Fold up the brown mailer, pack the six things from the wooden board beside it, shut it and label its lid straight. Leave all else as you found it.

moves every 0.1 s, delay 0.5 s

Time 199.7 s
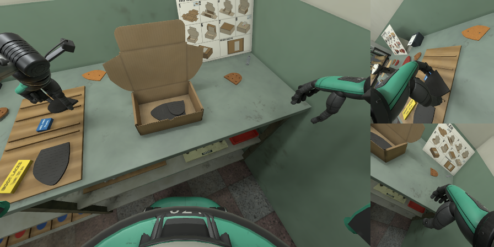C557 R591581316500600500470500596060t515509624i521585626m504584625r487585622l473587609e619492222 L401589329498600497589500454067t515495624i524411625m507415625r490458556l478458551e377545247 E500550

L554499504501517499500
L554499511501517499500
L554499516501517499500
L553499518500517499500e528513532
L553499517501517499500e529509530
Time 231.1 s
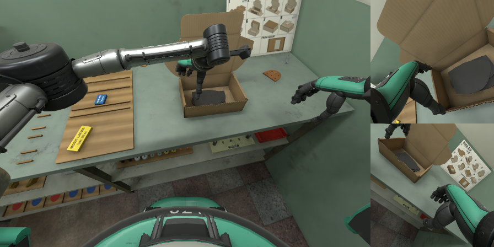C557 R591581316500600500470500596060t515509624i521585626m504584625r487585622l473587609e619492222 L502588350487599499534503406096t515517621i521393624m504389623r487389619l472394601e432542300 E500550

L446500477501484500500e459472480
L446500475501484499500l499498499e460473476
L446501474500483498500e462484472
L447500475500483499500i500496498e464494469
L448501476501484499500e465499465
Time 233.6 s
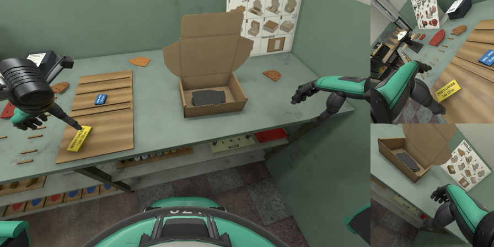C557 R591581316500600500470500596060t515509624i521585626m504584625r487585622l473587609e619492222 L403590310497600501598503481096t515517621i521393624m504389623r487389619l471392599e374532241 E500550

Lm500501500l500500484
Lr500500498
Lr500500498
Ll500500498
hold
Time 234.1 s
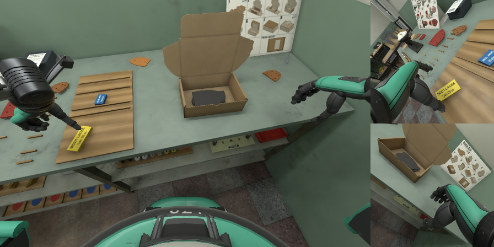C557 R591581316500600500470500596060t515509624i521585626m504584625r487585622l473587609e619492222 L403590310497600501598503481096t515512623i523396625m506393625r490460571l479462569e374532241 E500550

hold
Ll501500500
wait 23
L500506500500499500500t500489502i500505501m500505500
L501512500t500483502i500511501m500511500
L502516500t500485501i500510500m500512500
L502515499t500489500m500512500
L502515499t500490500i501506499m500512500
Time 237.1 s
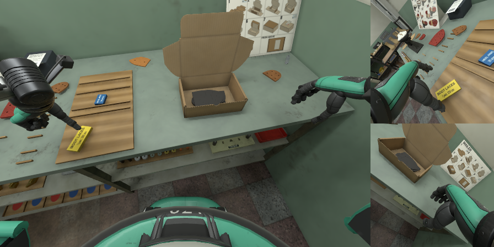C557 R591581316500600500470500596060t515509624i521585626m504584625r487585622l473587609e619492222 L403590310497600501598503481096t515512623i523396625m506394625r490460566l479461560e374532241 E500550

L502515500t500493500i500510500m500512500
L502515500t500495500i500501500m500501500
L501515500t501482498i499506500m500506499r500499498l500500498
L500515500t500499500i500503500m500502500r500499500l500500499
L500515499m500503500r500500501l500500501
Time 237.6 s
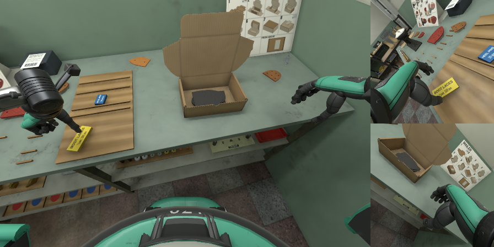C557 R591581316500600500470500596060t515509624i521585626m504584625r487585622l473587609e619492222 L404598309497600501598503481066t515492625i523410626m506411625r490460566l479461560e374533243 E500550

L500515499i501502499l500500501
L500515500i500501500
L500518500
L500519500
L500513499
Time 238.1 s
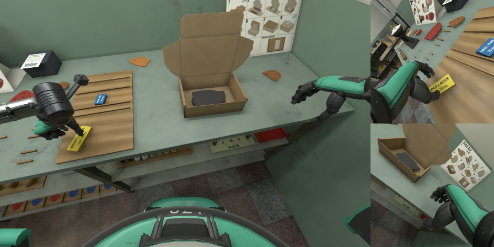C557 R591581316500600500470500596060t515509624i521585626m504584625r487585622l473587609e619492222 L405606310497600501598503481050t515484625i523418626m506419625r490460566l479461559e375535245 E500550

hold
L499506499t501501500
hold
Lt500498500i500503500m500503500
L500502499499500501500t500495500i500505500m500505500
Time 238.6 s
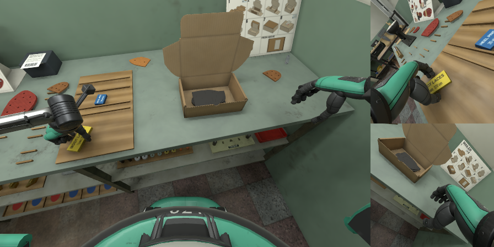C557 R591581316500600500470500596060t515509624i521585626m504584625r487585622l473587609e619492222 L405613310497600501598503481053t515487624i523419626m506419625r490460566l478461560e375536247 E500550

L500499499m500505500
L499499500i500506499m500505500
Lt500496500i500506500m500505500
Lt500496500i500505500m500505500
Li500505500m500505500
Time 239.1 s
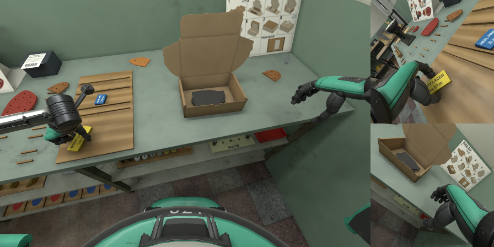C557 R591581316500600500470500596060t515509624i521585626m504584625r487585622l473587609e619492222 L405613310499600501598502481049t515486624i523421626m506421625r490460566l478461560e375536247 E500550

Lt500499500i500501500m500505500
Li500501500m500501500
Lt500493499i500504499m500502499r500500499l500500499
Lt501486498i499507499m500505498r500500497l501500497
Lt501481496i499509498m500508497
